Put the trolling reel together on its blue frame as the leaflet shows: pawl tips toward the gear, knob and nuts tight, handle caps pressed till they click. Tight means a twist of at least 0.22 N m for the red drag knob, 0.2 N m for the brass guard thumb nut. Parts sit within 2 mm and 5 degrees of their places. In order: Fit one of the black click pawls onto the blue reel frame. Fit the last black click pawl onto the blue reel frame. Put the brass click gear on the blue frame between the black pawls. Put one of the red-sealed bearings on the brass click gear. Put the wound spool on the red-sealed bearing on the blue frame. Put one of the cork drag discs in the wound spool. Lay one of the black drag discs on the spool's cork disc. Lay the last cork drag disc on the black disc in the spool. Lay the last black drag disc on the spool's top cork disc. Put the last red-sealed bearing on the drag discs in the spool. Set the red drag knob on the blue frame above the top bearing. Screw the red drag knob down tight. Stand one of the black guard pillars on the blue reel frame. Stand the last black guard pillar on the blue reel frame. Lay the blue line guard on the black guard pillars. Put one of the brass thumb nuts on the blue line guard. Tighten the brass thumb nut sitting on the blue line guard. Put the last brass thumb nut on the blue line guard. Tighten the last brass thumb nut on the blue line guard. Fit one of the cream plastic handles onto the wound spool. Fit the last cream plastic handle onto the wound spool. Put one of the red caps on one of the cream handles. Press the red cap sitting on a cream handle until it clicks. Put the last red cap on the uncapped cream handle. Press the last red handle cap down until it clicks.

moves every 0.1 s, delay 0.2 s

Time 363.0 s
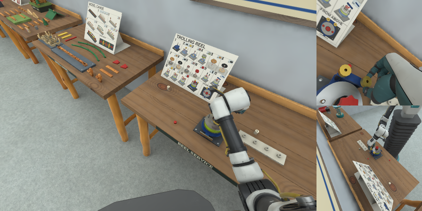C549 R585648363500600500571500570009t513530624i515563625m507545563r490543556l478542551e570626269

R499498500500505500500
R499499500500505500500
R498498500500505500500
R498498500500505500500t512529488i504475490
R499499501500505500500
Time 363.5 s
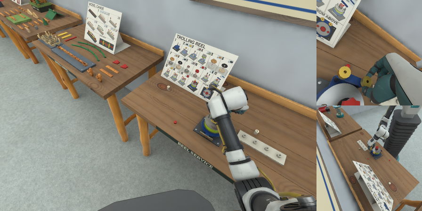C549 R585648363500600500576500565009t513531624i516563625m507545563r490543556l478542551e568626270

R499499500500505500500
R499498499500499500500
hold
hold
R499498500500501500500
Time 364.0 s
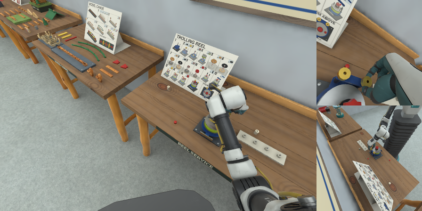C549 R585648363500600500578500563009t514530624i516563625m507545563r490543556l478542551e567626271

hold
R498498500500502500500
R498498500500507500500t513529488
R499499500500513500500
R499498500500516500500
R499498500500517499500
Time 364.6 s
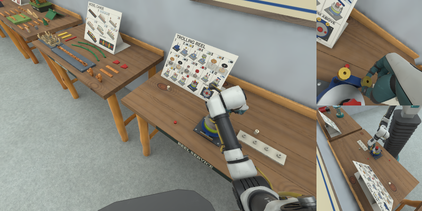C549 R585648363500600500581500559009t514530624i516563625m507545563r490543556l478542551e565626272

R499499500500517499500
R499498500500516500500
R499498500500511500500
hold
hold
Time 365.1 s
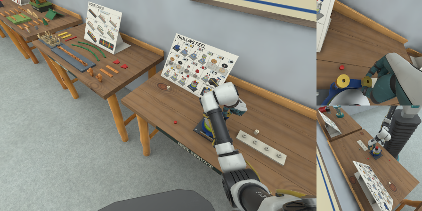C549 R585648363500600500593500536009t514530624i517563625m507545563r490543556l478542551e560625278

Rt512523492i502480493
R500496499t504508498i500493498
R500494499t500499500i500501500
R500490499t500497500i500503500
R501481499t501496500i500505500
R504476498499500500500t502495500i500506500m500499505r500498504l501498502
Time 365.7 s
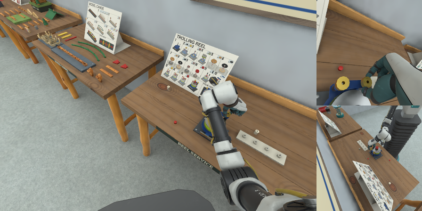C549 R585647363500600500594500534013t513528624i517565625m507545563r490543556l478542551e560625278

R513480495499498500500t502496500i499503500m500499506l500499503
R523490493500498500500t501499500m500500506r500498507l501498505
R535504490500497500500i499500500m499500506r500500504l500500504
R544513488500495500500m499499505r500500504l500500502
R548518486500494500500m500500502l500500502
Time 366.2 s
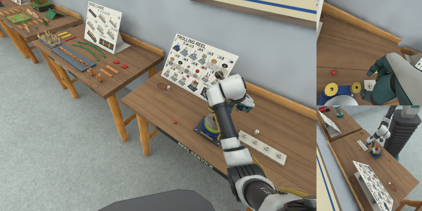C549 R592640361500600500593500536019t515523624i516570625m507544569r490541562l479540555e571622277

R548519486501494500500m500500502r500500502
R548521487501494500500r500500502
R545522488500495500500l500500501
R539527490500496500500r500499501
R529530492500496500500l501500501
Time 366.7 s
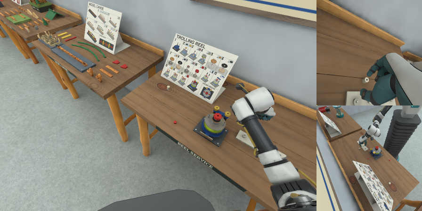C549 R617651355500600500589500545019t515523624i516570625m506544574r490541565l478540558e596613262

R515527495
R505521498l501499501
R500511500
R499503500
hold
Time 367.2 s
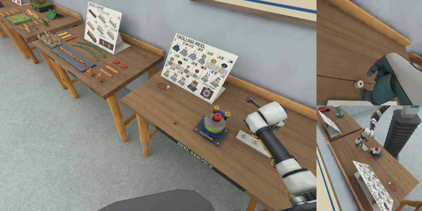C549 R627663353500600499587501549019t515523624i516570625m506544574r490540566l479539559e597612259

hold
hold
R499506499t501503500i500497500
R499514499501499500500t501507499i501493499m500500498r500501498l500501498
R498515500t500503500i500497500m501500500r500500499l500501500
R499511500t500498500i499502500m500500501r500500501
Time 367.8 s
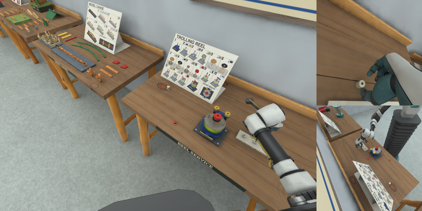C549 R627667352500600500587500549016t515525624i516569625m506544574r490540566l479539560e595614259

R499507500r500500501l500499501
R499505499
hold
hold
hold
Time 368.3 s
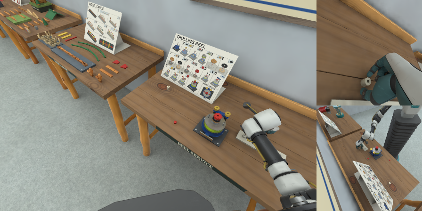C549 R627672353500600500587500550017t515525624i515569625m506544574r490540566l479539560e593616259

Rt500511500i501489500
hold
Rt500504500i500495500
Rt500504499i500496498m500500499r500500499l500501499
Rt501509497i501491497m500500497r500500497l501500497
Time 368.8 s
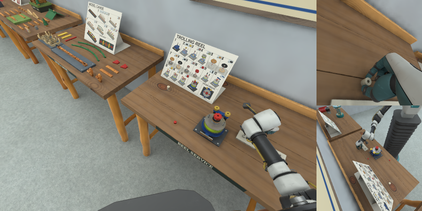C549 R627672353500600500587500550006t515532624i516561626m506544574r490540566l479539560e593616259

Rl501500497
Rt500509498m500500497r500500497l501500497
Rm500500497r500500497l501500497
Rm500500497r500500497
Rt501509497m500500497r500500497l500500498
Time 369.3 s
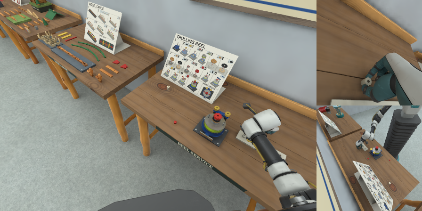C549 R627672353500600500587500550004t515533624i516560625m506544570r490540562l479539555e593616259

hold
Ri501491497m500500497r500501497l500501498
R499497500
R499495500t501508498m500500497
R499492500m500500497r499501499l500501499
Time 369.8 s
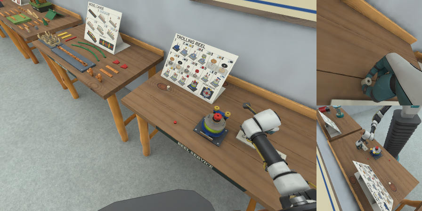C549 R627672353500600500587500550004t515533624i516560625m506544567r491540558l479540553e593616259

R498488500
R491482499499499499500
R481476498499498500500m500501499r500501499l500501499
R468472498500496500500
R458469498500494500500
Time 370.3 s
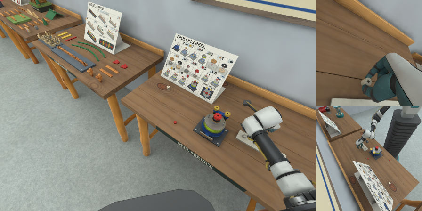C549 R624665352500600500586500551004t515533624i516560625m506544563r490542557l478541551e595614258

R452469498500492500500
R450469498499492500500
R451470498499492500500
R451470498500492501500
R450471498500492501500
